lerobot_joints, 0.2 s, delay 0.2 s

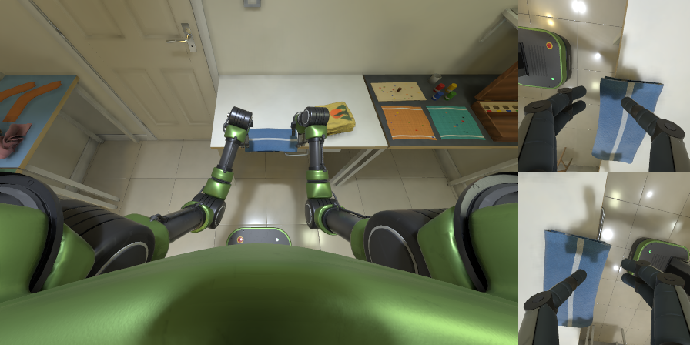R joints -2 13 101 10 -76 166, 588 -189 886, -1 -1 -100, -96 -29 1, 49, tips 0 -34 146, 12 33 147, -12 33 147. L joints -19 16 97 -13 -76 -160, 584 67 886, -1 0 -100, 100 2 -1, 50, tips 0 34 145, 12 -33 147, -12 -33 147. Torso joints 620. Base. Head 0 66. Camera 81 0 1603, 41 0 -91, 0 -100 0
{"right_j1.pos": -1.8, "right_j2.pos": 12.9, "right_j3.pos": 100.9, "right_j4.pos": 9.6, "right_j5.pos": -76.0, "right_j6.pos": 165.5, "right_grip.pos": 39, "right_thumb_x.pos": 0.0, "right_thumb_y.pos": -33.5, "right_thumb_z.pos": 145.9, "right_index_x.pos": 11.5, "right_index_y.pos": 32.8, "right_index_z.pos": 146.6, "right_middle_x.pos": -11.5, "right_middle_y.pos": 33.0, "right_middle_z.pos": 146.6, "left_j1.pos": -19.3, "left_j2.pos": 15.6, "left_j3.pos": 96.9, "left_j4.pos": -13.2, "left_j5.pos": -75.5, "left_j6.pos": -160.1, "left_grip.pos": 39, "left_thumb_x.pos": 0.0, "left_thumb_y.pos": 33.9, "left_thumb_z.pos": 145.5, "left_index_x.pos": 11.5, "left_index_y.pos": -32.8, "left_index_z.pos": 147.0, "left_middle_x.pos": -11.5, "left_middle_y.pos": -32.9, "left_middle_z.pos": 146.6, "t1.pos": 619.6, "forward.pos": 0.0, "left.pos": 0.0, "turn_left.pos": 0.0, "pan.pos": -0.1, "tilt.pos": 66.0}

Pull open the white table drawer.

{"right_j1.pos": -1.8, "right_j2.pos": 12.6, "right_j3.pos": 101.7, "right_j4.pos": 9.6, "right_j5.pos": -76.3, "right_j6.pos": 165.6, "right_grip.pos": 39, "right_thumb_x.pos": 0.0, "right_thumb_y.pos": -33.2, "right_thumb_z.pos": 145.8, "right_index_x.pos": 11.5, "right_index_y.pos": 33.3, "right_index_z.pos": 146.6, "right_middle_x.pos": -11.5, "right_middle_y.pos": 32.7, "right_middle_z.pos": 146.5, "left_j1.pos": -19.5, "left_j2.pos": 15.2, "left_j3.pos": 97.7, "left_j4.pos": -13.3, "left_j5.pos": -75.9, "left_j6.pos": -160.1, "left_grip.pos": 39, "left_thumb_x.pos": 0.0, "left_thumb_y.pos": 34.2, "left_thumb_z.pos": 145.5, "left_index_x.pos": 11.5, "left_index_y.pos": -32.4, "left_index_z.pos": 146.9, "left_middle_x.pos": -11.5, "left_middle_y.pos": -32.5, "left_middle_z.pos": 146.6, "t1.pos": 619.5, "forward.pos": 3.5, "left.pos": -0.1, "turn_left.pos": 0.0, "pan.pos": -0.1, "tilt.pos": 66.0}
